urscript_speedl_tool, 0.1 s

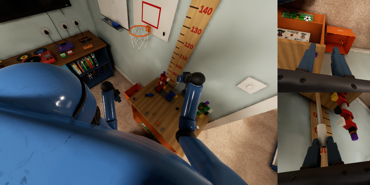R 318 556 471, 4 76 65, -100 0 6, 19. L -178 720 381, 14 98 11, -64 0 76, 36. Base. Camera 1593, 0 85 53, 100 0 0

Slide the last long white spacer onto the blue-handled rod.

speedl(in_tool([0.007, -0.001, 0.008, 0.00, -0.04, 0.00]), a=5) # right
rq_move(255) # right
speedl(in_tool([0.000, 0.000, 0.000, 0.00, 0.00, 0.00]), a=5) # left
rq_move(158) # left
set_base([0.000, 0.000, 0.00])
